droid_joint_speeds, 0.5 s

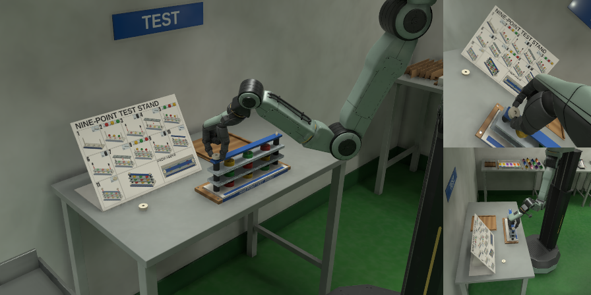R joints -30 15 111 -29 -100 40, 585 193 160, 0 0 -100, 93 -38 0, 10, tips 13 36 149, 25 77 150, 8 53 84, -14 50 75. Torso joints 706. Base. Camera 25 1521 863, 34 -84 -43, -93 -38 0

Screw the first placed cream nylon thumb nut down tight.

[0.00, 0.00, 0.00, 0.00, 0.00, 0.00, 0.85, -0.003, -0.034, 0.007, -0.003, 0.033, 0.006, 0.000, 0.000, 0.000, 0.000, 0.000, 0.000, 0.000, 0.000, 0.000, 0.000]
